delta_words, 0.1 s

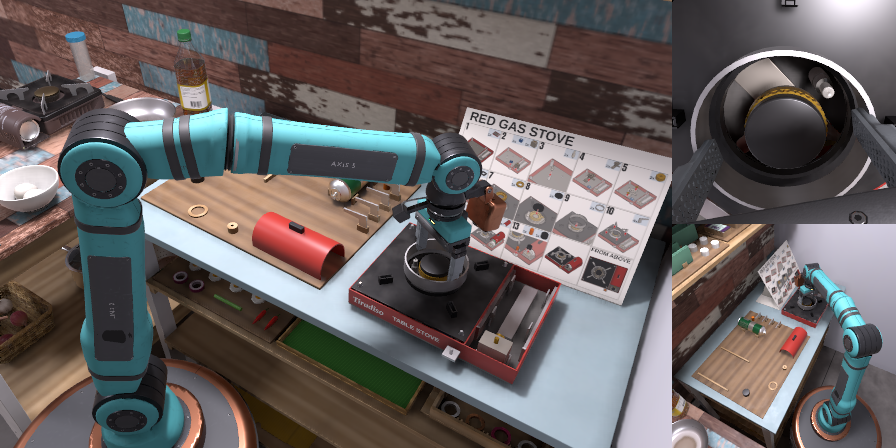R 193 734 782, 0 100 0, -44 0 90, 99. Camera 830, 0 64 77, 100 0 0

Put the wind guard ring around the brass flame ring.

R down 2 open 2
